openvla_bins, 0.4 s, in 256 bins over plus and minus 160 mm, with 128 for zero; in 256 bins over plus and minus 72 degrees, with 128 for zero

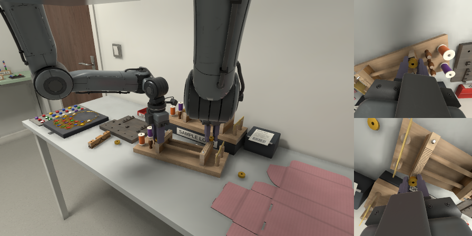R 138 80 816, -1 91 42, -99 6 -15, 23. L -74 81 811, 0 91 42, -56 -34 75, 26. Base. Camera 503, 1 -91 -42

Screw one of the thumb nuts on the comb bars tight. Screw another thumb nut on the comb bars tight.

128 127 128 128 127 128 99 128 127 128 128 127 127 107 128 128 128
